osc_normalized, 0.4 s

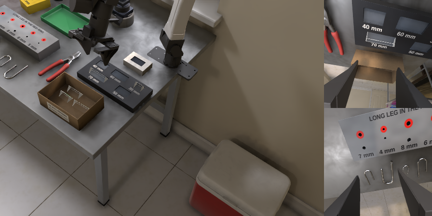R 395 -295 900, 1 1 -100, 1 100 1, 75. L 312 157 892, 43 0 -90, 0 100 0, 75. Camera 909 746 1685, -55 -30 -78, -58 81 11

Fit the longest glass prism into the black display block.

[0.000, 0.000, 0.000, 0.000, 0.000, 0.000, -1.00, -0.013, 0.001, 0.179, 0.005, 0.007, 0.000, -1.00]
